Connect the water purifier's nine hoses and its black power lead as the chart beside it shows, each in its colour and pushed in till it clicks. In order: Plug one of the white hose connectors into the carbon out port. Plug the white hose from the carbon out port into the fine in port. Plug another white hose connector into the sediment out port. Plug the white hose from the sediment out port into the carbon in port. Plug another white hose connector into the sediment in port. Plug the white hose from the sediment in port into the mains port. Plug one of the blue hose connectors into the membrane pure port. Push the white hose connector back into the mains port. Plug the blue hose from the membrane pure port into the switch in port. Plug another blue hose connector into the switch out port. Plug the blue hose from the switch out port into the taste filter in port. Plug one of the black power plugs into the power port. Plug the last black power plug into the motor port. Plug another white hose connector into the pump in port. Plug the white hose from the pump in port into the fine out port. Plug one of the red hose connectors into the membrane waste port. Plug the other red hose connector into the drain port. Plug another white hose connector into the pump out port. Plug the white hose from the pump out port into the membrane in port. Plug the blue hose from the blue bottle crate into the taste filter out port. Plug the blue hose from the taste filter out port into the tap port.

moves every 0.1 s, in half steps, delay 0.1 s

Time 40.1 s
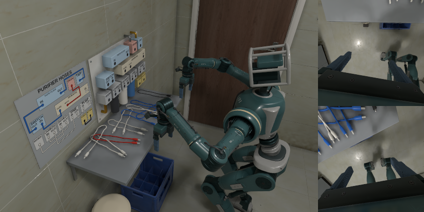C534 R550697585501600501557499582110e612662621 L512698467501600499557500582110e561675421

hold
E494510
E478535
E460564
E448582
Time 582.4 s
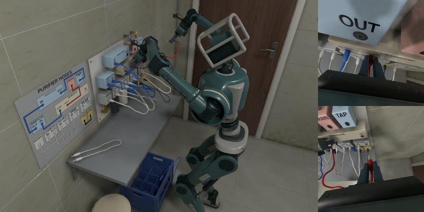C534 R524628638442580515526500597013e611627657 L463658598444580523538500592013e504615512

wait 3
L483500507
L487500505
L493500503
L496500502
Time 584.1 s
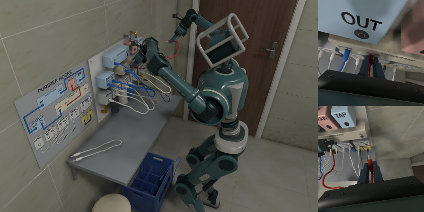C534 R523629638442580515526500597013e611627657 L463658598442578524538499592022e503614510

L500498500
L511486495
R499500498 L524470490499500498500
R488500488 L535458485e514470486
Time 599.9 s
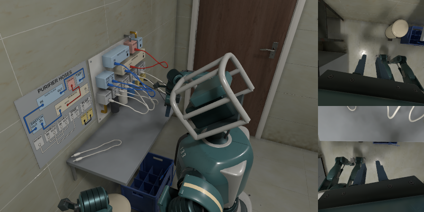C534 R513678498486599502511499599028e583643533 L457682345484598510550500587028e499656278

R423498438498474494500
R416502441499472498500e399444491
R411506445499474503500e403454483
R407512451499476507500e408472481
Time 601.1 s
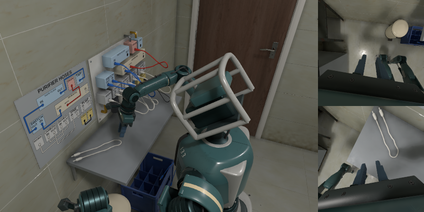C534 R453690472467593487463500593028e532635522 L457682345483598510550500587028e499655278

R397540490489486526500
R399540489490486528500
R400538489487486527500
R399538491487486527500
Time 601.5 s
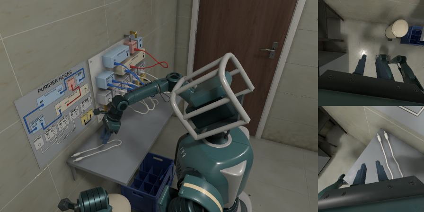C534 R431698469453584475454501589028e522645518 L457682345484598510550500587028e499656278

R401538490486488525500
R410538491487488522500
R422538495489490520500
R446538500493492514500e478544472
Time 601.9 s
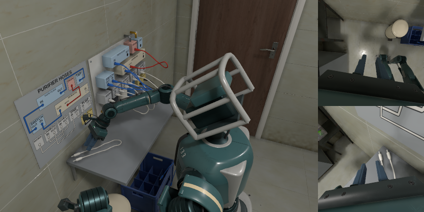C534 R414705466444575464446501584028e515655513 L457682345484598510550500587028e499656278

R470534506497496508500
R486522508500498504500
R493512505
R497504503
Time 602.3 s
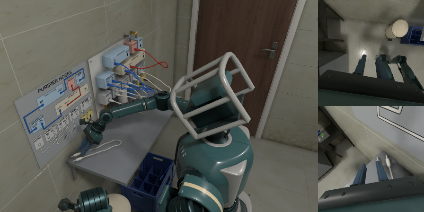C534 R408711467442571460444500583028e511663508 L457682345484598510550500587028e499655278

hold
hold
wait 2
R493512503500502500500
R483524507
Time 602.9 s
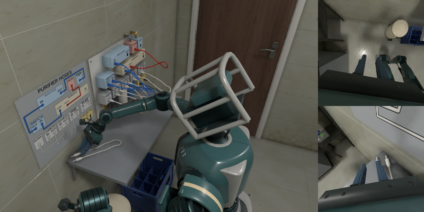C534 R407712467442571461444500583028e511663507 L457682345484598510550500587028e499655278

R475532508498504501500
R474534511
R481532508501504502500
R491528504
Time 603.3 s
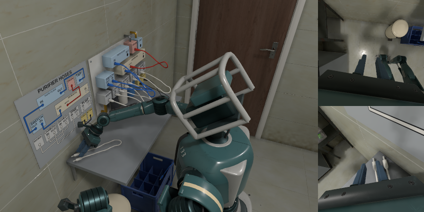C534 R402719469440571462446500584028e508668502 L457682345484598510550500587028e499655278

R494518502
hold
R498502501
hold
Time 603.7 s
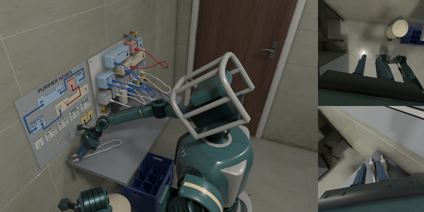C534 R401722469440571463447500585028e507670501 L457682345484598510550500587028e499655278

hold
hold
R499506498497500503500
R497514499495500504500
R499518498497500503500
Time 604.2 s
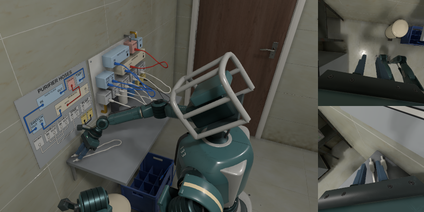C534 R401723469439569462447500585028e508672501 L457682345484598510550500587028e499655278

R498518496
R499516498
R498514501498500501500
hold
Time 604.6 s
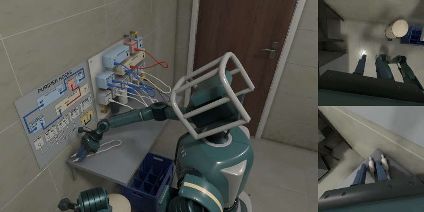C534 R401726469438568461447500585028e508673500 L457682345484598510550500587028e499655278

hold
hold
R500504500502500499472
hold
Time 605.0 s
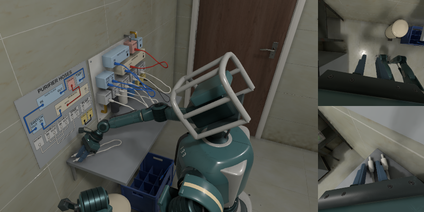C534 R401727469437568461447500585026e508674500 L457682345484598510550500587028e499655278

R500504500499500498500
hold
hold
hold
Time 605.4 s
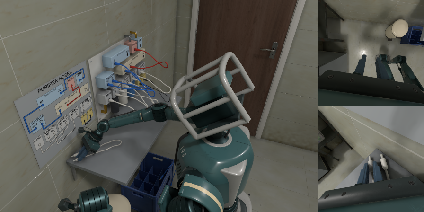C534 R401727470438568461447500585013e508674499 L457682345484598510550500587028e499655278

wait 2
R502498499
R502486499
R500472500
R500462500e503474514
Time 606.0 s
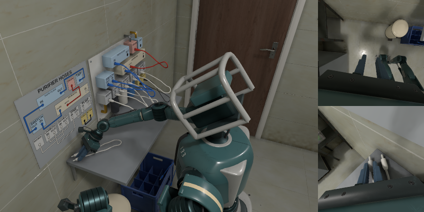C534 R401724469438568461447501585013e508673501 L457682345484598510550500587028e499655278

R501468502e501474513
R500482500
hold
hold
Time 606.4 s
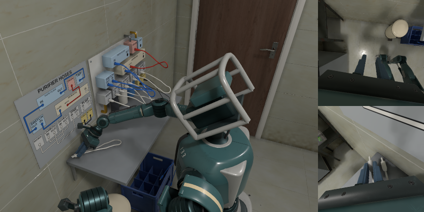C534 R401720469438568461447501585013e508669502 L457682345484598510550500587028e499656278

hold
R505486502500506500500
R512470504502510499500
R520454507503514501500
R526446507500518500500
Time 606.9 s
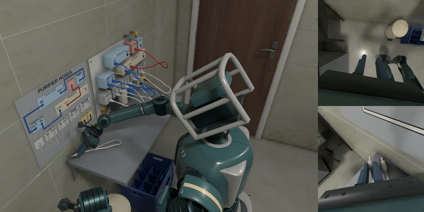C534 R403715470436568464451500587013e511664507 L457682345484598510550500587028e499656278

R532434509500522500500
R534426510500524500500 L499500503
R534420510500526500500e528428525 L496502512498494496500
R536418509500528500500e527428519 L493506525497490493500
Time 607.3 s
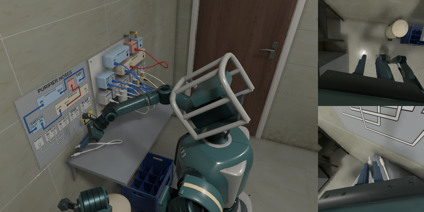C534 R410701471431567474465500594013e517650514 L457682345484598510549500587028e498654278

R536418509500528500500 L489508537494484490500
R539418510500528500500 L485508547492480486500
R539416510500528500500 L483510559492476481500
R538414508500528500500 L481512566494472481500
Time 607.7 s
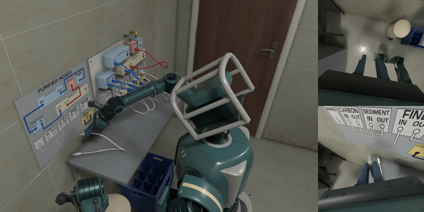C534 R418683473427567489485500599013e523638517 L454683354492600503538500593028e484645286

R538412508500528500500e523446499 L482512568494470481500
R540412508502528499500e522444495 L482512568495472478500
R538412508502526499500e519448492 L480514568497472477500
R533414508500524500500e517452489 L480512568498472479500
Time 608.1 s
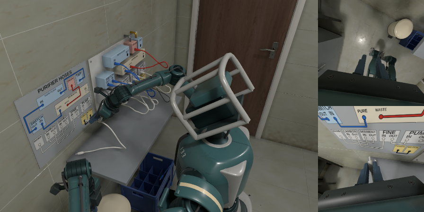C534 R426666474426567502503500600013e527629517 L451686366506600499519500598028e473638297

R529418508500522500500 L481512570500472478500
R526420505500518500500 L481512570500470478500e460488566
R519424503502516499500 L481510570503470480500e464488566
R514428503502514499500 L482510572503472480500e467500563
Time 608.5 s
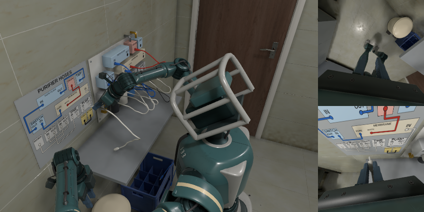C534 R432648476427567514519500598013e530620515 L447689381523597500498500600028e463635312

R510432503500512500500 L480512573504472479500e469510562
R507434501500510500500 L480512573506472478500e474512558
R504436500500508500500 L480510573507472480500
R504440500500506500500 L480510573507470480500
